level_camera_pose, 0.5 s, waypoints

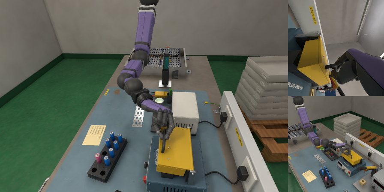R 46 450 379, 1 58 -82, 85 -44 -30, 3, tips 16 41 121, 23 56 121, 8 61 123, -8 28 65, -17 31 56. Base. Camera 643, -3 59 81, 100 5 0
R512613345501558418585456470003t500500500i500500500m500500500r500500500l500500500 B500500500

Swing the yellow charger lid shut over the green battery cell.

R509617345510555417576442471000t498513494i499496499m498483492r500500499l500500501
